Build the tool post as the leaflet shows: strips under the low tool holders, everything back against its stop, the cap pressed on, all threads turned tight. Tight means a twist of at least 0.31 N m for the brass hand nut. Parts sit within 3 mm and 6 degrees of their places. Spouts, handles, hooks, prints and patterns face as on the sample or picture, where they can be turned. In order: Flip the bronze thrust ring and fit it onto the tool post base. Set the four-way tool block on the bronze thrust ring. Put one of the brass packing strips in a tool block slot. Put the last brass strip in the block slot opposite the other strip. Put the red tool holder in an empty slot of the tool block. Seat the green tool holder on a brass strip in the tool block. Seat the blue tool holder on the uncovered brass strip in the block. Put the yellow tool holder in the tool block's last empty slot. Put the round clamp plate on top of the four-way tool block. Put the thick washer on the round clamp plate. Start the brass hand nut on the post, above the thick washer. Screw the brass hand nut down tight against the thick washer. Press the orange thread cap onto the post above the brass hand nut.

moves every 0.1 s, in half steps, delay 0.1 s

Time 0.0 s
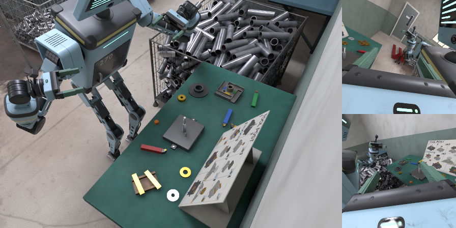C550 R411660433593506537537499407110e334726434 L489657508440507420423469556110e519715598

hold
B503499495
B511497484
B521493468
B531489453
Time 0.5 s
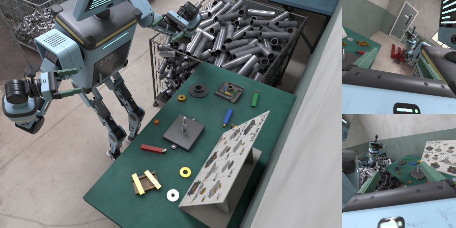C550 R409659431594506533534498406110e333726433 L490657504437507422425469558110e521715595

B539486441
B544484434
B545483431
B544483433
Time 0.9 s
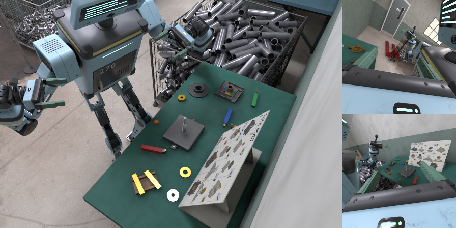C550 R399660415599506516516499401110e324726432 L491657472424507435437469571110e537715559

B541485438
B535488447
B526491460
B516494475
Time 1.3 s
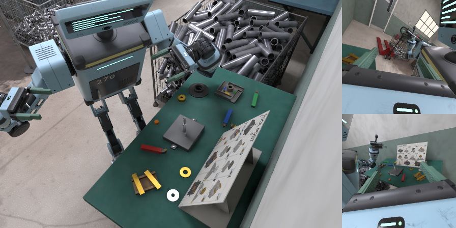C550 R385660401600506498498499400110e315726432 L487658440414507450450469581110e548715516

hold
hold
hold
hold
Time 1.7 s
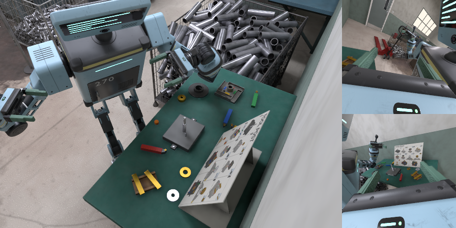C550 R383660400600506495495499400110e312726432 L485657437413507452452469582110e549715506

hold
hold
hold
L500500500500500500460
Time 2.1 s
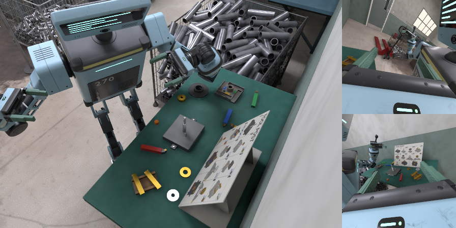C550 R383660400600506495495499400110e312726432 L485657436413507452452469582110e549715507

L502506494502500499460
L506516487504498499460
L509530476507496496500
L514544462512494495500
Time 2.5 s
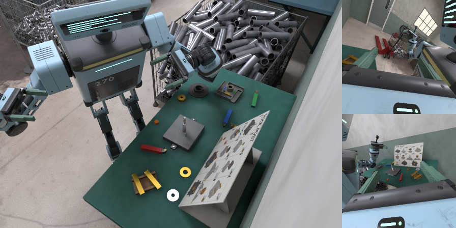C550 R383660400600506495495499400110e312726432 L486660435413509451451467581110e549715507

L519560451516492490500
L523572444519492487463
L524574441519492485500
L525576439520492483500
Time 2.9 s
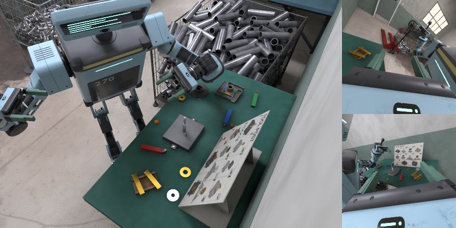C550 R383660400600506495495499400110e312726432 L490673424417521449445462574065e549715506

L525578439518492481500
L524578441517492478500
L526578441517494478500
L526578441516496476500
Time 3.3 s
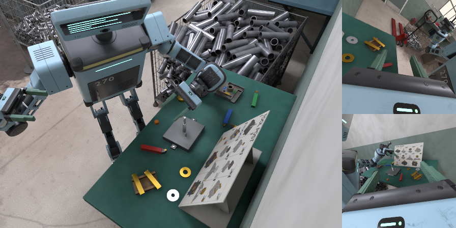C550 R383660400600506495495499400110e312726432 L495690410424540449435461565063e549713501

L526578441513496472500
L526576441511496470500
L528576442509496469500
L528576442508498467500
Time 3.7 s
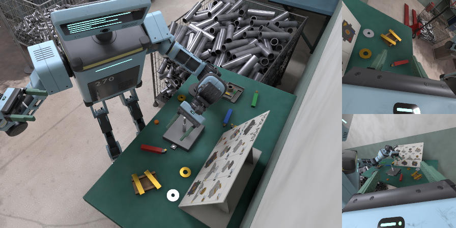C550 R383660400600506495495499400110e312726432 L501707397436559452427469560063e547711492

L529576440506498466500
L529574440504500466500
L528570444502502467500
L526564449499502470500
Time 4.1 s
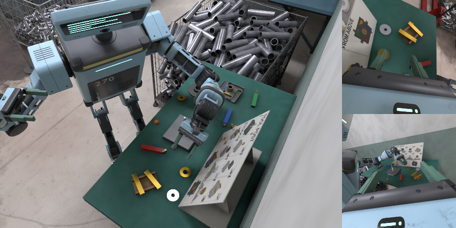C550 R383660400600506495495499400110e312726432 L507724384452575455421486559063e544708482

L520558462499500477500
L514550473497500482500
L507538485
L501526496499500496500
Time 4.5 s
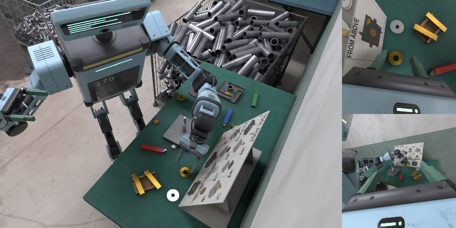C550 R383660400600506495495499400110e312726432 L511736376464581454420499560063e540708476

L500512500
L500504500500500500500
L500500500
hold
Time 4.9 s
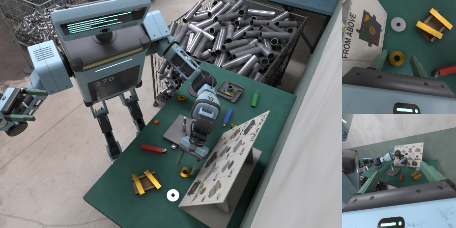C550 R383660400600506495495499400110e312726432 L511738376465582454420500560063e539709476

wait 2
L501508498
L501516498499498502500
L501528498
L500534500
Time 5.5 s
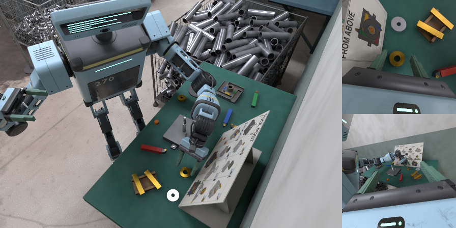C550 R383660400600506495495499400110e312726432 L511740376465581454420499560063e539710476

L500530500
L500520500
L500510500
hold
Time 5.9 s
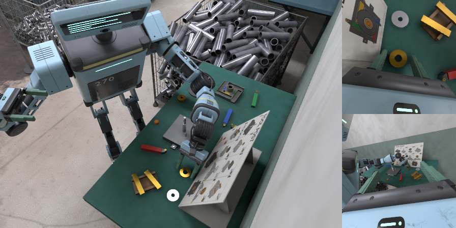C550 R383660400600506495495499400110e312726432 L511746375465581454420499560063e538712477

hold
L500500500500500500460
L500500500500500500460
L500500500500500500460
L500500500500500500460
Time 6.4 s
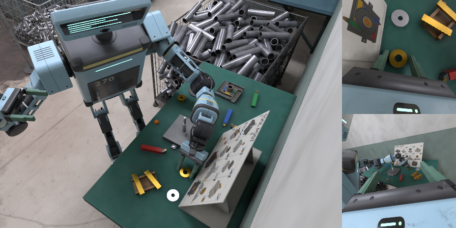C550 R383660400600506495495499400110e312726432 L511746375465581453420499560048e538712477

L500500500500500500490
L500500500500500500490
L500500500500500500490
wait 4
L500490500
L500478500
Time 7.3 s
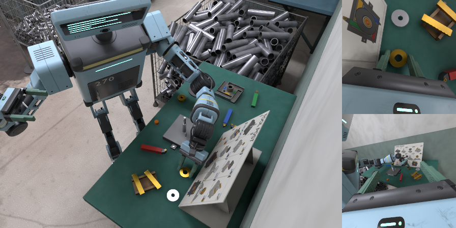C550 R383660400600506495495499400110e312726432 L511746376465581454420499559047e538712477

L500460506
L501446517500498500500
L501440538500494500500
L502444563500492500500
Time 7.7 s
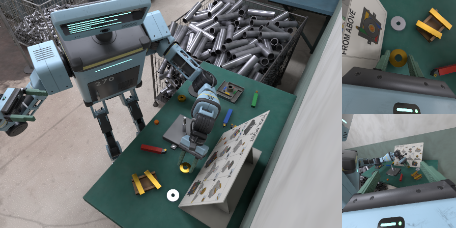C550 R383660400600506495495499400110e312726432 L511737378466581453419500558047e540710478

L501444578500490500500e534498559
L502444584501488502500
L499444585501488502500
L501446586502488501500
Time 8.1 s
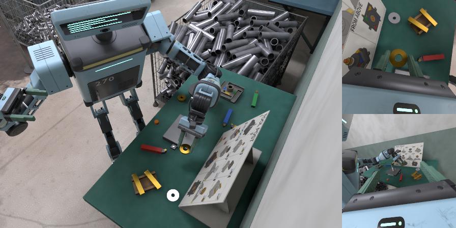C550 R383660400600506495495499400110e312726432 L512724395470581450414499551047e547708490

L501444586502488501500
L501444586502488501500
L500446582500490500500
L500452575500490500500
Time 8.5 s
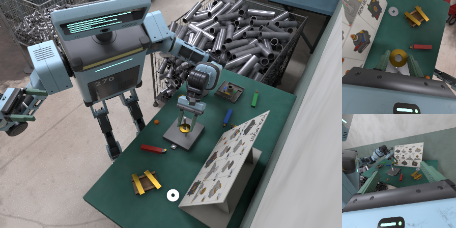C550 R383660400600506495495499400110e312726432 L512712414475581448410500543047e554704503

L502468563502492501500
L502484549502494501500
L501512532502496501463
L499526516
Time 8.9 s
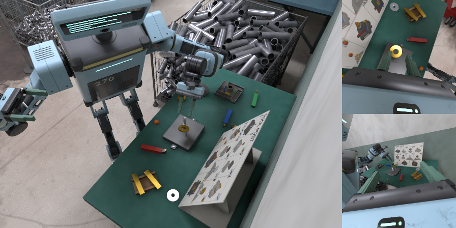C550 R383660400600506495495499400110e312726432 L513707426478582446407500538038e558699514

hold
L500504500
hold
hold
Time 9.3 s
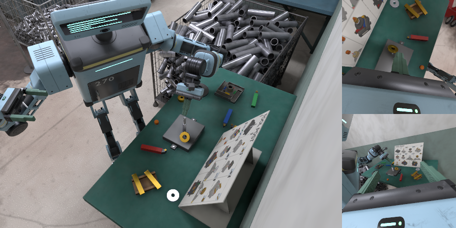C550 R383660400600506495495499400110e312726432 L513710428478582447407500538000e558700517

hold
L501502498502498499540
L499508496507498496540
L500514492514496494540
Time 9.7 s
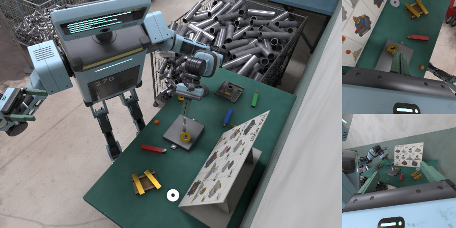C550 R383660400600506495495499400110e312726432 L513710427479583448407500537009e558700517

L502520486521494494540
L503526482526492491533
L504530480531490488500
L502530480535488490500e487488427
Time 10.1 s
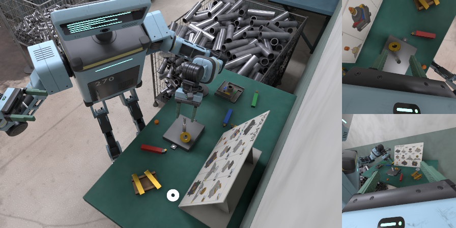C550 R383660400600506495495499400110e312726432 L513715424486591462405499532063e556700506

L501530482535488490500e489472432
L501530482535490490500e491460439
L501530482534490492500e489456440
L503528482534488492500e485460441
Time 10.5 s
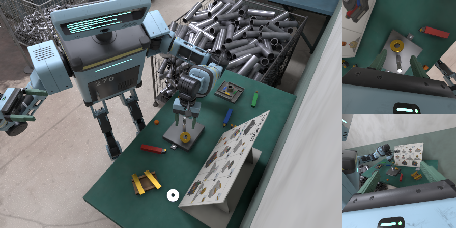C550 R383660400600506495495499400110e312726432 L513722420496599486403499524063e554695491

L503528482533490493500e480468442
L501522484529492494500e478470447
L500518487525492495500e480472456
L500512492516494496500e486478471
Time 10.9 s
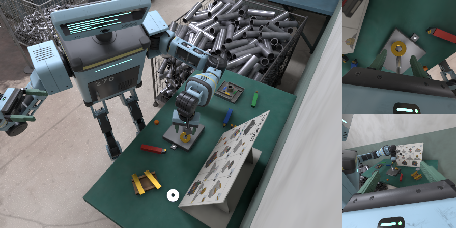C550 R383660400600506495495499400110e312726432 L513727416501599510401499517063e550687479

L501508496509496499500e493486483
L501502498504498499500
hold
hold
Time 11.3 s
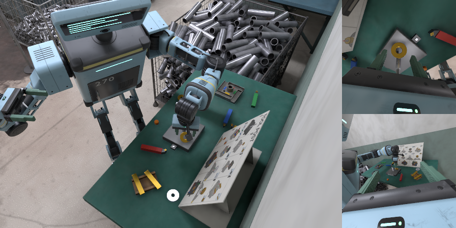C550 R383660400600506495495499400110e312726432 L514729415502599517401499514063e547684474

L500510500
L501522498e501496502
L501530498500498500500e501492502
L501532498e501498502
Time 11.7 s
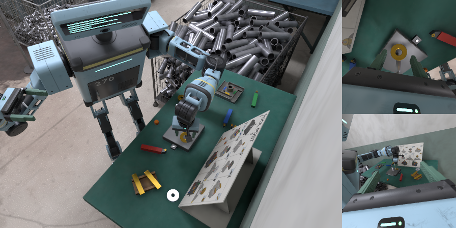C550 R383660400600506495495499400110e312726432 L514732415502599517401500514063e547684474

L500532500
L500524500
hold
hold
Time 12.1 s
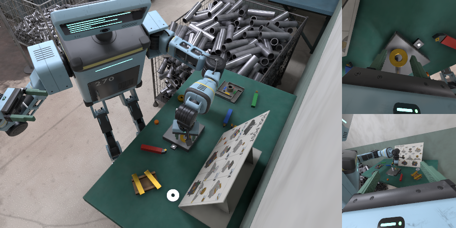C550 R383660400600506495495499400110e312726432 L514737415502599517401499513063e547684475

L500500500500500500460
L500500500500500500460
L500500500500500500460
L500500500500500500460
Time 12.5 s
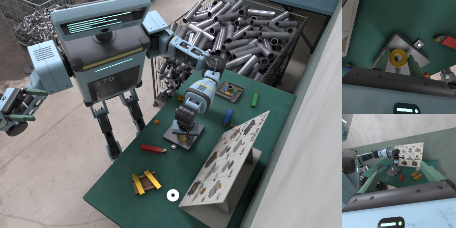C550 R383660400600506495495499400110e312726432 L514738415502599517401499513049e547685475

L500500500500500500490
L500500500500500500490
L500500500500500500490
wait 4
L500490500
L500474500
L500452500
L499432502498500501500e508448502
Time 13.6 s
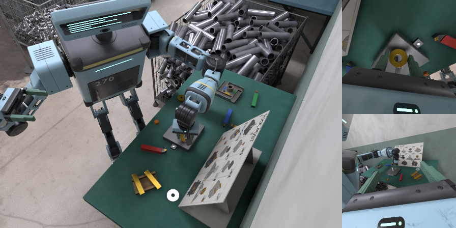C550 R383660400600506495495499400110e312726432 L514735415502599517401499513049e547684475

L499422504493498502500e514440510
L500420508487498502500
L498440514480498502500
L499460518472498502500
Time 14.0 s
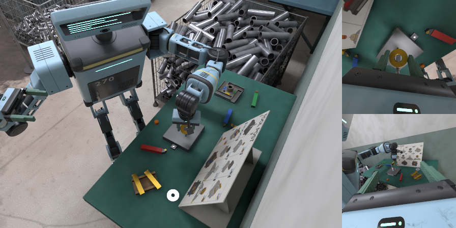C550 R383660400600506495495499400110e312726432 L513720416501599511401499512049e550674477

L500478521467496505500
L499484523465496506500
L499488525463496503500
L497488524463496503500e523518574
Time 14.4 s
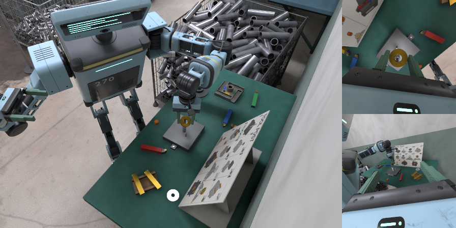C550 R383660400600506495495499400110e312726432 L513713420498599488401499510049e557673490

L499486523465496504500
L500486521466496502500
L499490518470498501500
L500494515479498502500
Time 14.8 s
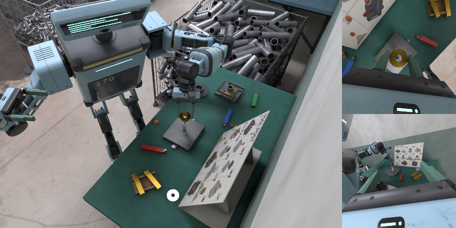C550 R383660400600506495495499400110e312726432 L513710425497592461400500507049e561676506

L501502509487498502500
L501512502491500501500
L499520502
L499522504
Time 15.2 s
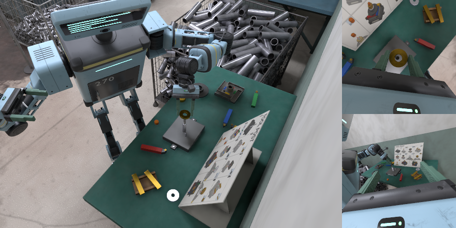C550 R383660400600506495495499400110e312726432 L513710427496587451400499506049e562678515

L499514502
hold
hold
hold
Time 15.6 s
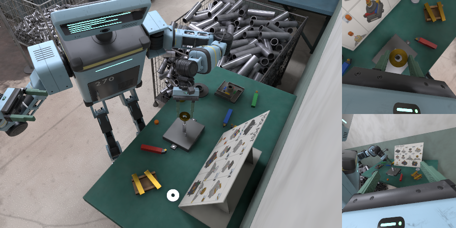C550 R383660400600506495495499400110e312726432 L513714428496586450400499506049e562679516

L501502498
L501506498
L501516496
L502522494
L502532494
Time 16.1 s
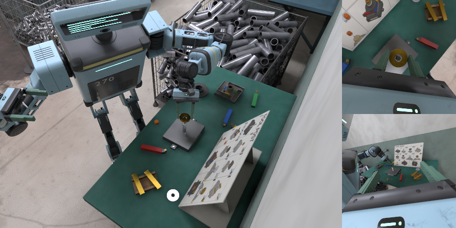C550 R383660400600506495495499400110e312726432 L513716427496586450400499506049e562680515

L501540498
L502542501
L499542502
L499542504
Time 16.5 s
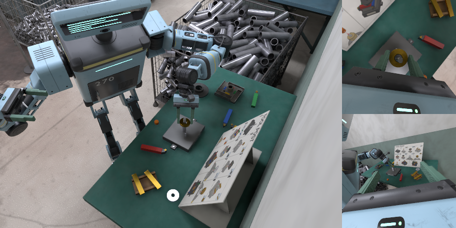C550 R383660400600506495495499400110e312726432 L514725427496586450400499506049e562683516

L498544506
L499548504
L499562504e496518499
L499572504
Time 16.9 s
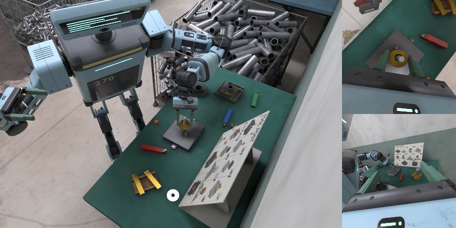C550 R382660400600506495495499400110e312726432 L513730427497584446400500506050e561686518

L499564504
L499556504508500502500
L499552504508500500510
L499546504510500503506
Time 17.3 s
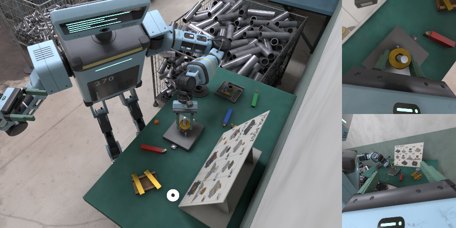C550 R382660400600506495495499400110e312726432 L513735427498584446400501506050e561688518

hold
hold
hold
hold
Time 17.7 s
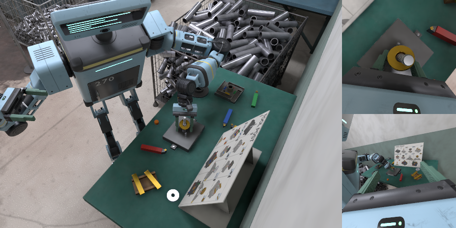C550 R383660400600506495495499400110e312726432 L513741428497586450400500506056e561690518

hold
L501496498502498501510
L501488498504496501500
L500476500506492502500
L499470502510488503500
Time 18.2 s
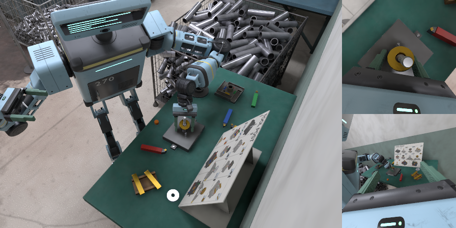C550 R383660400600506495495499400110e312726432 L513740427497587451400499505066e561690517

L499470502512486502500
L500474500513484500500
L503480497516482501500
L503486497520478502500
